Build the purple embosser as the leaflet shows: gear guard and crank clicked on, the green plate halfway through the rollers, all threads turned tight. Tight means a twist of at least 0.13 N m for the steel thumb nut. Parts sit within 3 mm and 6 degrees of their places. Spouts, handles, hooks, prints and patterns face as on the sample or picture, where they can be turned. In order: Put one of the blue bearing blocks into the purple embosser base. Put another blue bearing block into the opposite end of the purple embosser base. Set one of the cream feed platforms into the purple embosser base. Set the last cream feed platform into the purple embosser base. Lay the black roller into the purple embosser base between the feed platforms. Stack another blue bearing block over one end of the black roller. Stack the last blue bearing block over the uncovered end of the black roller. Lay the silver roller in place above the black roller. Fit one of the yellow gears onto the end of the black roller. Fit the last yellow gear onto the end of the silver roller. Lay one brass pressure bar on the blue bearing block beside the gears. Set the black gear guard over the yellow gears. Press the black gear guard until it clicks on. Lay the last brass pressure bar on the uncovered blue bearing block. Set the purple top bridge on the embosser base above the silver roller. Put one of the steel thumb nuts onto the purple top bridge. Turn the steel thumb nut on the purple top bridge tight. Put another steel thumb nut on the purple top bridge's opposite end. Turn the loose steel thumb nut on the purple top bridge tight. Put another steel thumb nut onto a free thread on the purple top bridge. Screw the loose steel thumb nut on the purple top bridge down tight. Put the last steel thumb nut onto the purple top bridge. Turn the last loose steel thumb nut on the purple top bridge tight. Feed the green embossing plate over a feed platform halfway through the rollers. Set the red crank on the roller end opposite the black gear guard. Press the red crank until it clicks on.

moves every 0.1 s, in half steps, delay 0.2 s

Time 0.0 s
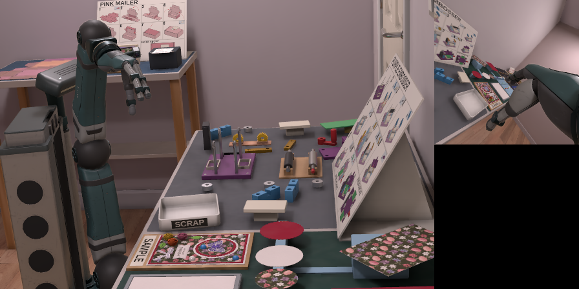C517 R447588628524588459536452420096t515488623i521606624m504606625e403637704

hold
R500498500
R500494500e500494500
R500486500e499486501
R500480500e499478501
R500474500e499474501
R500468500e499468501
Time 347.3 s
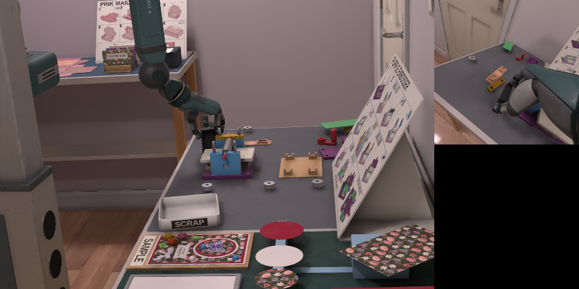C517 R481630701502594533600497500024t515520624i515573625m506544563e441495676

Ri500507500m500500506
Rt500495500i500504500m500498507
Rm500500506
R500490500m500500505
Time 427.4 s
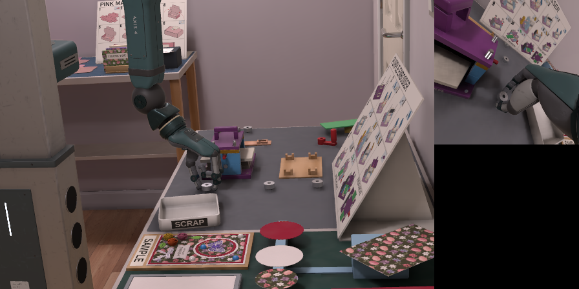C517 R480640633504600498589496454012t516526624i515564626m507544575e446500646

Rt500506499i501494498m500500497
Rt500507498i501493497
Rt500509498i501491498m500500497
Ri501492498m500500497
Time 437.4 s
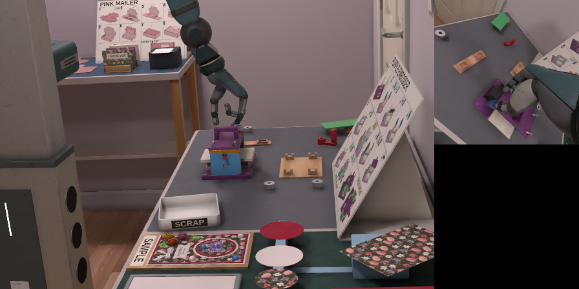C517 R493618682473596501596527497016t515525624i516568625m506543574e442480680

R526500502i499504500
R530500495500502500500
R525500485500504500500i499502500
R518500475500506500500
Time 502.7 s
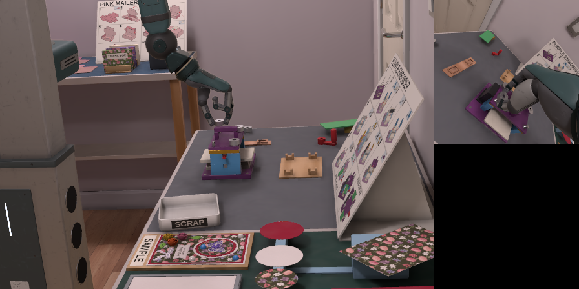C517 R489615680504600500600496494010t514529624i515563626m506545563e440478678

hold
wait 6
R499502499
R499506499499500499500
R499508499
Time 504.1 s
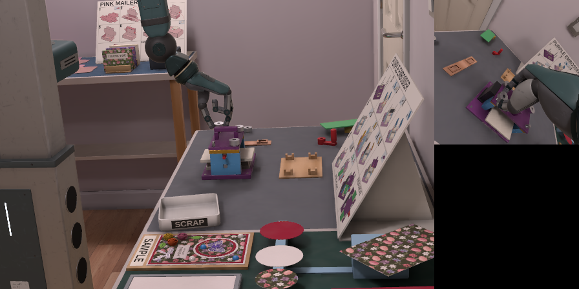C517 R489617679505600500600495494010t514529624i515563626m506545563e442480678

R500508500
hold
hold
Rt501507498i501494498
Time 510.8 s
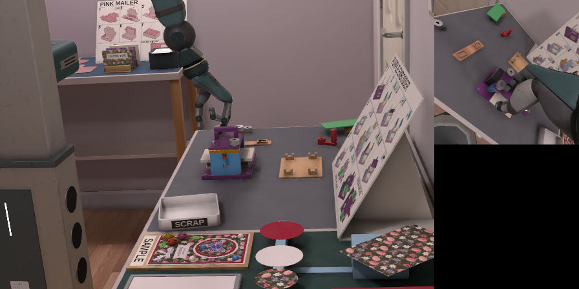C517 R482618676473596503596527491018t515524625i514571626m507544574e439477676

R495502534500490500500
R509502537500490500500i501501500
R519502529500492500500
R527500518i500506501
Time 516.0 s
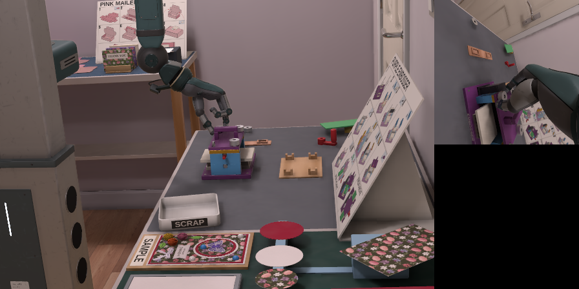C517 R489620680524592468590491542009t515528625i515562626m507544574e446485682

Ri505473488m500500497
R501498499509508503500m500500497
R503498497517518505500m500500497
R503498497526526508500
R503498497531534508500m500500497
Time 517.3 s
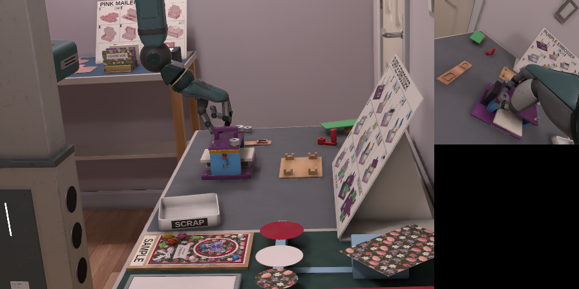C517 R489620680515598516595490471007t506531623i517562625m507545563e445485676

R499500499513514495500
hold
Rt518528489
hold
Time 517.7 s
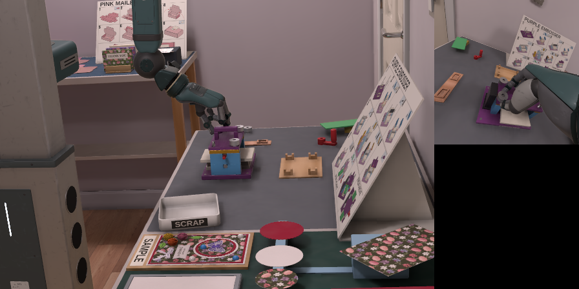C517 R488620679522594526589491455006t507532623i517562625m507545563e446486676

Rt519528488
hold
Rt520528488
hold
Rt515526490i503475489
Rt509512497i500489496
Rt500499500i501500500
R500500500t501497500i501502500
R500500500t501496500i501504500
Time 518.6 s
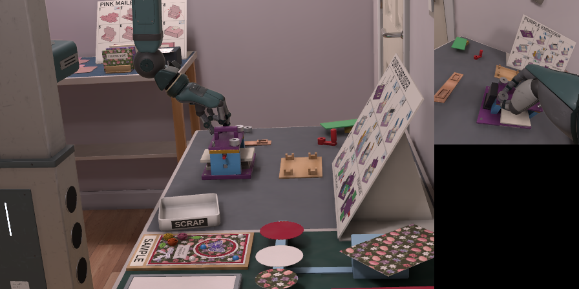C517 R488620679522594526589491455007t506532623i516563626m507545563e446486676

Rt505493501i500506500m500499504
Rt508494502i499506500m500498507
Ri499503500m500498508
Rt505499501i499500500m499500506
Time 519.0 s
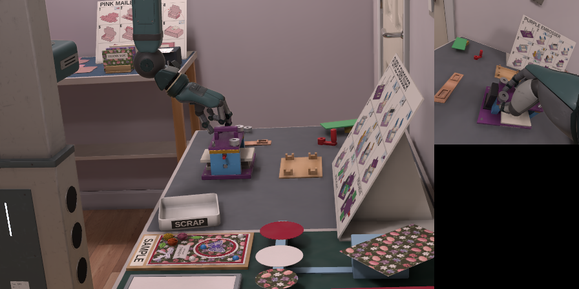C517 R488620679522594526589491455015t508526623i517568626m507544565e446486676

R501500499493492502500i499499500m499501505
R503500500482480508500
R503500503468464511500
R504500507455448510500
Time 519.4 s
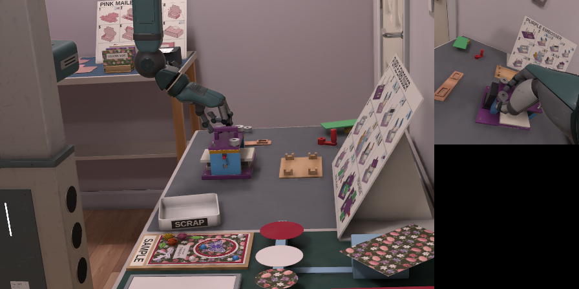C517 R489620679519596521592491462017t514524625i515570626m506544573e446485676

R502500510449440507500
R500498511448438503500
R499498510452444498500
R499500507462456494500t501503500i500497500m500500501
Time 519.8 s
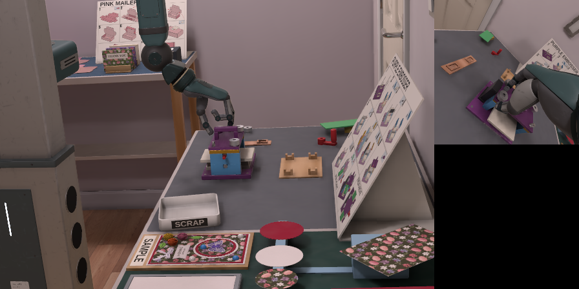C517 R489620679511599491599490507017t515524625i515570626m506544574e445483679

R499502504474470495500t501506500i500494500
R499502504486484498500i500494500
Rt500505500i500494500
R499500501499498499500t500500499i500493500
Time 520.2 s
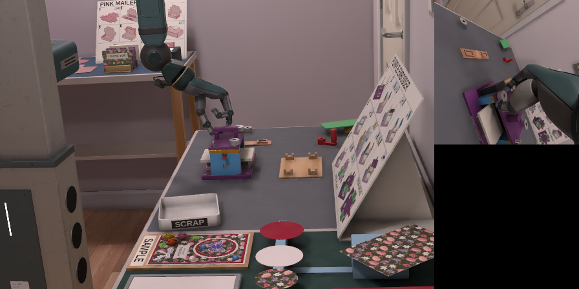C517 R489620680518595474594491532013t515527625i515566626m506544574e445484680

R500500500504504501500i501493499
R501500499511512503500t500510497i501491497m500500499
R501500496518520504500t502521494i503482493m500500497
R500500494524528506500t504531489i505473488
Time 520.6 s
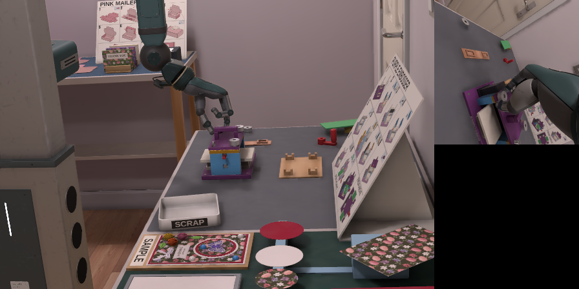C517 R489620680517595475595491531011t515526624i515562626m506544574e445484681

R501500493528534505500i505473488m500500497
R501500493531536502500m500500497
R500500492533538501500i505473488m500500497
R500500492532540498500t508529489m500500497
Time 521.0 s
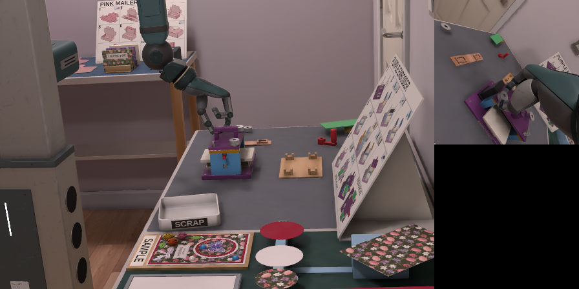C517 R489620680511599491599490508008t512529624i516562625m506544571e444483679

R498500493531538496500t510529489m500500497
R497500494527534495500
R498502496522526494500m500500497
R498502496517520494500
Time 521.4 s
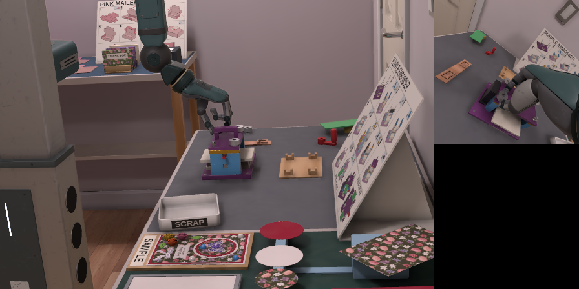C517 R489620679513598513596490474006t509531623i516561625m506544567e445484677

R499500499511514497500t514527490m500500497
hold
R500500500
Rt516527490m500501498
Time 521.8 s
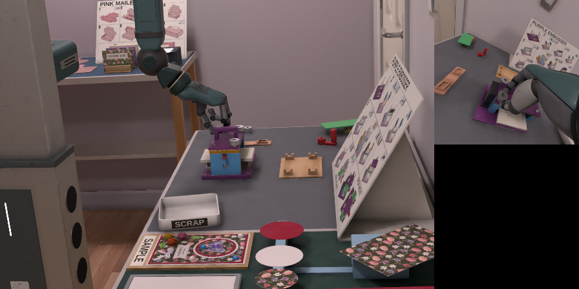C517 R489620679517596520593491463006t508531623i516561625m506544565e446485676

R500500500500500500500
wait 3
Rt517527489
Rt510514496i502486495
Rt499500500i500499500
Rt500498500i500502500
Rt501496500i500504500
R500500500t504493500i500507499m500500502
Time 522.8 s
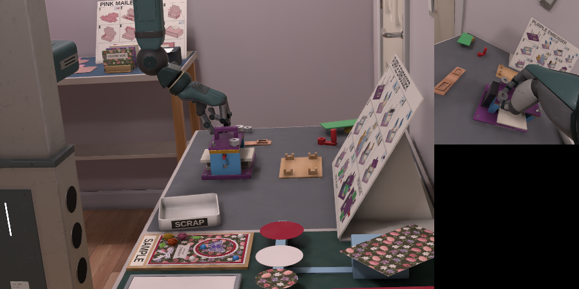C517 R489620679517596520593491463008t507530623i516563626m506545562e446485676

Rt507493501m500497504
Rt506496501i499504500m500499508
Rt504499501i499501500m500498508
R500500500494494500500m500500506
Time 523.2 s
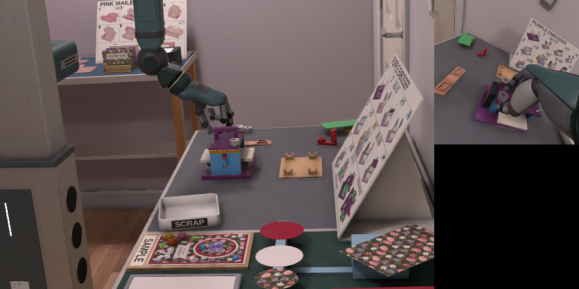C517 R489620679517596520593491463017t512524624i516569625m506544565e446485676

R501500501486484503500t501501500i500499500m500500504
R502500504475472506500t501501500
R502500507463458507500
R503498508456448505500m500501501
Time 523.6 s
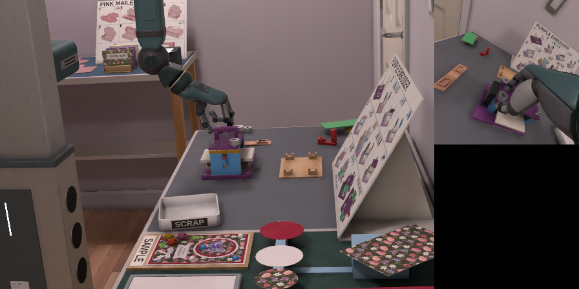C517 R489620679513598512596490475017t514524624i515570625m506543573e445484677

R500498508452444501500
R499500507456448497500
R499502507464458494500m500500501
R499502507477472495500t500504500i500495500
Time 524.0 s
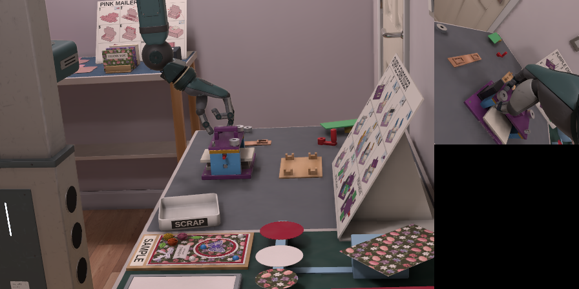C517 R489620679512598487599490513017t515524624i515570625m506544574e444483679

R499500504486484498500
R499500501493492499500t500504500
Rt500504500i500495500
R500500500504504501500t500499500i500495500
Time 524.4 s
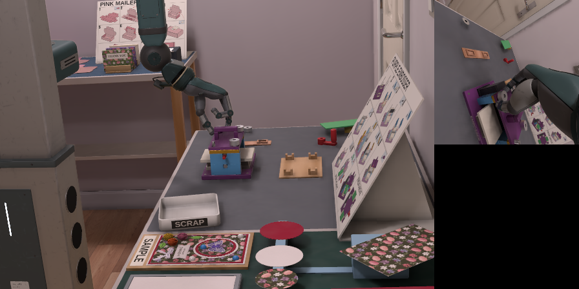C517 R489620680518595474594491533012t515527624i515566625m506543574e445484681

R501500499511512503500i500495500
R501500496516520504500t501506498i501494498
R501500496523526505500t502519495i503485495m500500497
R500500494527532504500t503527491i505475489
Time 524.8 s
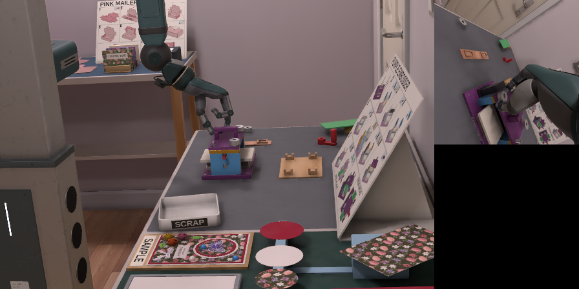C517 R489620680516596477596490527012t515526624i515563626m506543574e445484680

R500500494530536503500t503528490i504474488m500500497
R501500493531538502500i505473488m500500497
R500500492534540499500t506527490m500500497
R498500493531538496500t508527490m500500497
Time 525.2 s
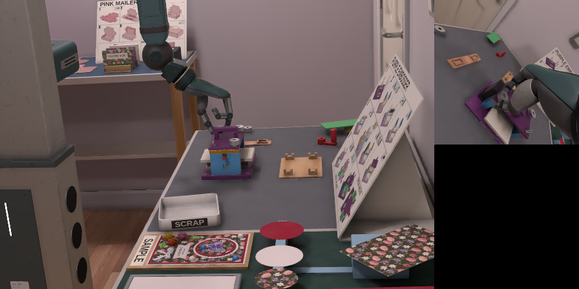C517 R489620679510599497599490498007t512530624i519561625m506544571e444483678

R497500494528534494500m500500497
R498500496524528495500
R497500497520522494500t511527490i505475489m500500497
R497500497513516495500
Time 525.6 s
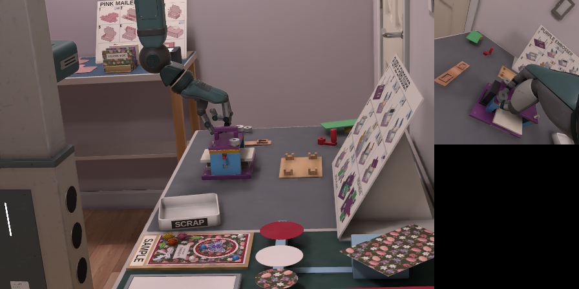C517 R489620679514598516595491470006t509530623i515561625m507544567e445484676

Rt514527490m500500497
hold
hold
R500500500500500500500t515526490m500501498
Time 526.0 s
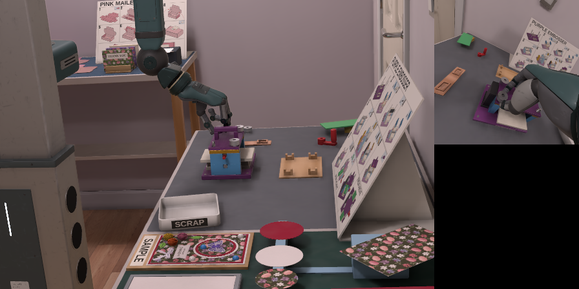C517 R489620679517596520593491463006t508531623i515561625m507544564e446485676

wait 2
Rt516527490i505476490
Rt510516496i502485495
Rt502503499i501497499
Rt500498500i500501500
R500500500t500496500i500503500
Rt502492501i500507500m500500502
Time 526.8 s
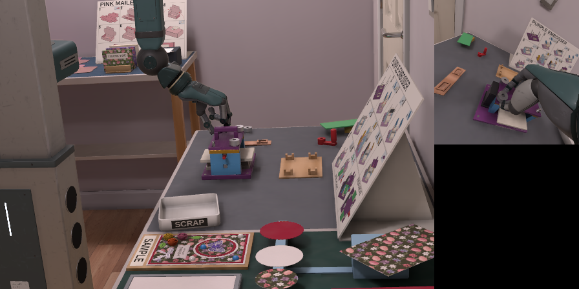C517 R489620679517596520593491463008t508530623i515562625m507545562e446485676

Rt506492501i500509500m500500504
Rt507495501i500507500m500500507
Ri500503500
Rm500500506
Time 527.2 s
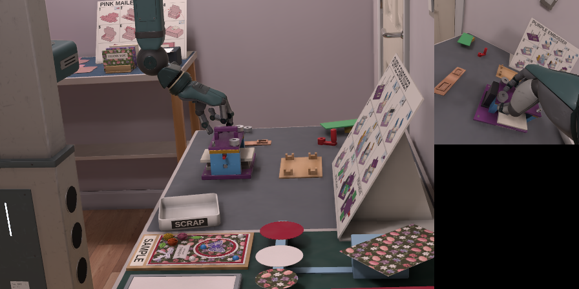C517 R489620679517596520593491463021t512522624i515571625m507545566e446485676

Rt501501500m500499505
Rm500499504
hold
hold
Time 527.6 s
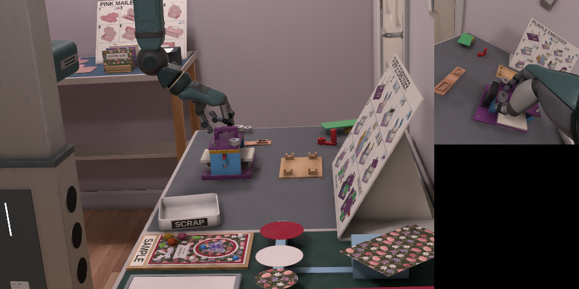C517 R489620679517596520593491463021t515522624i515572625m507544572e446485676

R500484500
R500466500
R499450499
R500442503t501499500
R503456514499494499500
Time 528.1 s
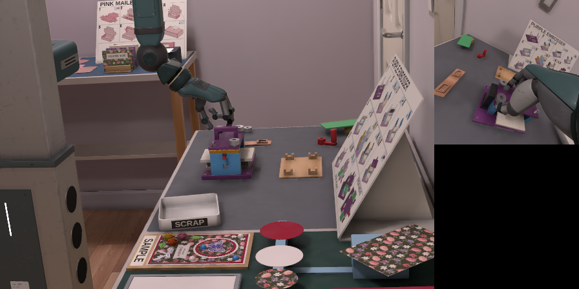C517 R489615679517596520593491463020t515522624i515572625m507543574e441479676

R511478529497488500500t500499500
R518492553494480503500
R525498576492472503500
R528500590492468503500
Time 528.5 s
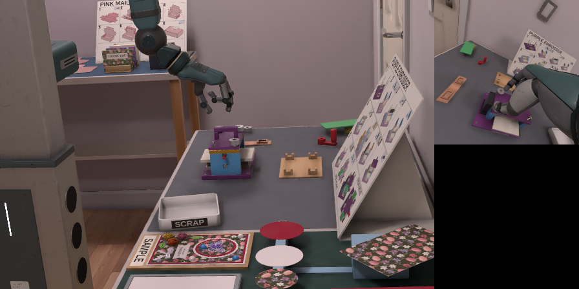C517 R489608682517597520594490467021t515522624i515572625m507543574e436474678

R531500598489466503500
R532500602489464503500
R531500607489464503500
R531498607490466502500
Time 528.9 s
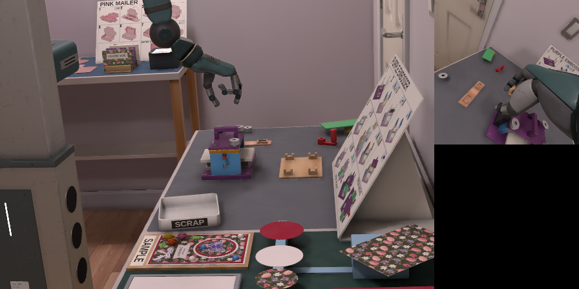C517 R495608699510598516599491490021t515522624i515572625m507543574e437474688

R531498610489466500500
R531500610489466500500
R530502605490470499500
R524508591492474500500
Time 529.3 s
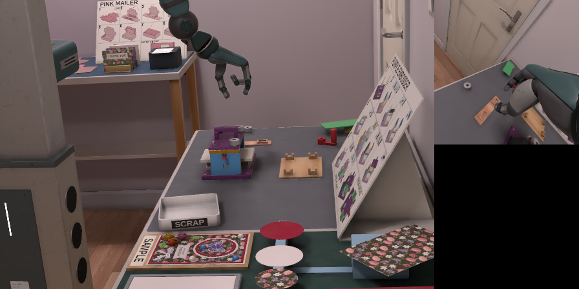C517 R503608724505600507598494521021t515522624i515572625m507543574e438478701

R519516573494480500500
R511540549496488499500
R505564527499494499500
R502580513
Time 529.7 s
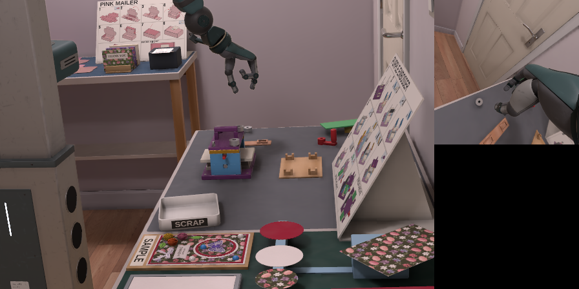C517 R508610740504600502593496537021t515522624i515572625m507543574e439483708

R500586503
R500568500500500500500
R500544500
R500520500
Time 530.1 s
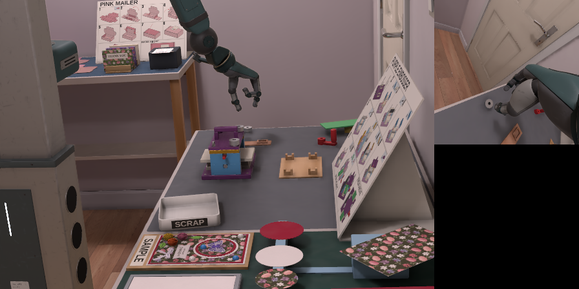C517 R509626744504600502592496540021t515522624i515572625m507543574e446495712

R499506499
hold
hold
hold
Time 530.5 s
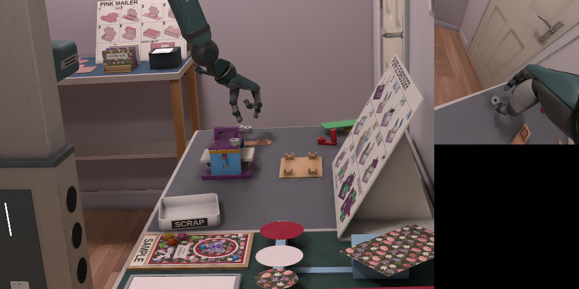C517 R509632743504600502592496540021t515522624i515572625m507543574e448500713

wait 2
R500508500t500503500i500498500
R499518501t501509499i501491499m500500499
R499528501t500504500i500496500m499500500
R500532500500498497500t501510498i501490498m500500498
R500528500t499496501i499504501m500500501
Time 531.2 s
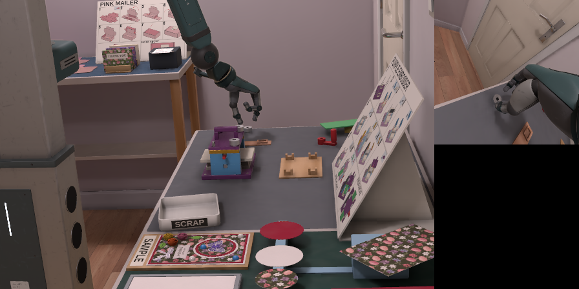C517 R509635744504600502592496540012t516527624i516566625m506543573e449503714

R500520500500500500500
R500512500t499493501i499507501
Rt500497500
Ri500501500
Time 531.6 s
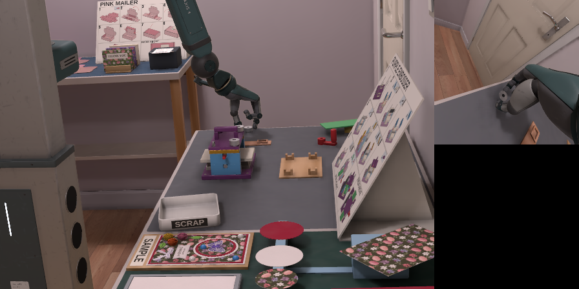C517 R509640744504600501591496540016t515525624i515569626m507543574e450507714

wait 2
Rt500504501i500494500
hold
Rt500505500i500494500
Rt500507500i500494500
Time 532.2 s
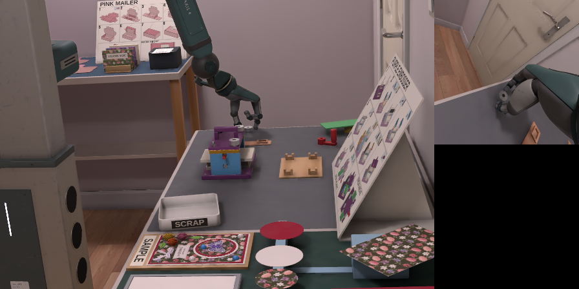C517 R509640744504600501591496540016t515524625i515568626m507543574e451507714

R500502500t500507499i500494500
Rt500502499i500498499
Rt501505498i501495498
Rt501509497i502491497m500500497
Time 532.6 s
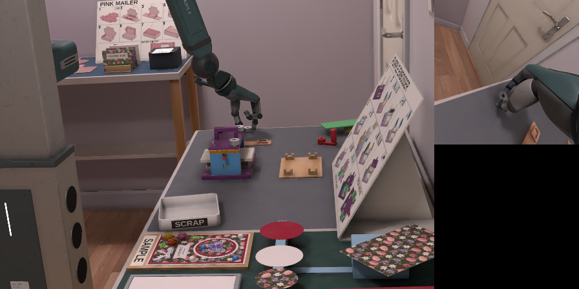C517 R509640744504600501591496540010t515528625i515564626m507543574e451507714

hold
Ri501492498m500500497
Rm500500497
Rm500500497
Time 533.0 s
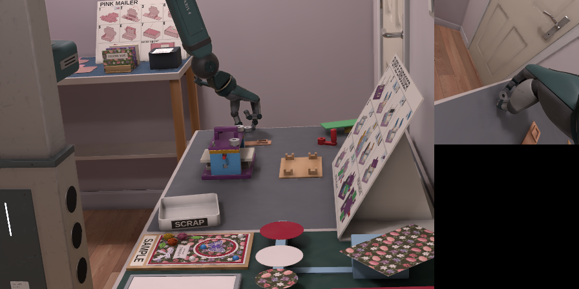C517 R509640744504600501591496540009t515528624i516563625m507544571e451507714

Rm500500497
R500498500
R500484500m500500497
R500464500
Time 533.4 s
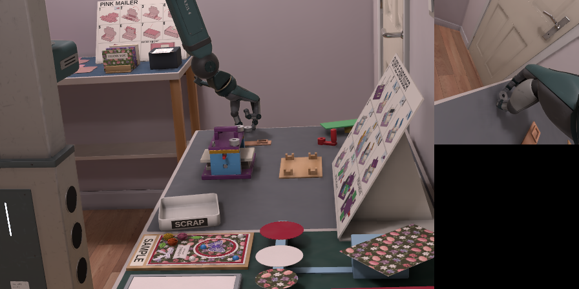C517 R509640744504600501591496540009t515529624i516563625m507544568e451507714

R500438500
R500416500m500500497
R499402501
R499402499
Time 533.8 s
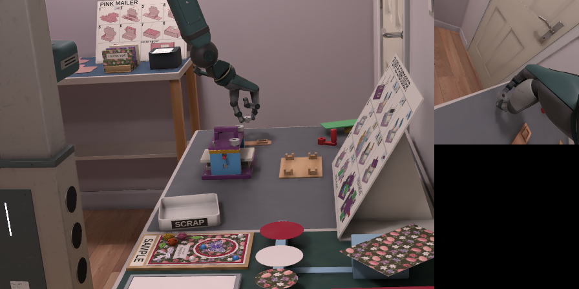C517 R509627744505600502591495540009t515529624i516563625m507544565e447497712

R497418489500502500500m500501499
R494440475500504500500
R487464452500508500500
R483482431500512500500
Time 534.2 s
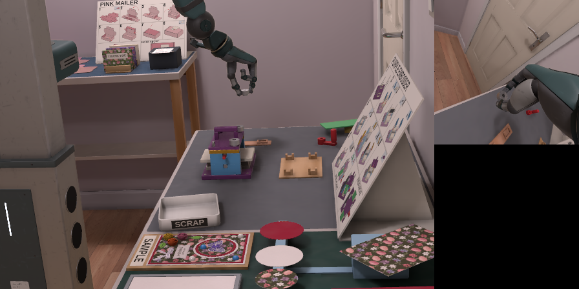C517 R508611742505600502592495539010t515529624i516563625m507544563e440485709

R478494413500516500500
R475500402499518501500
R475500396499520501500
R476500395500520500500
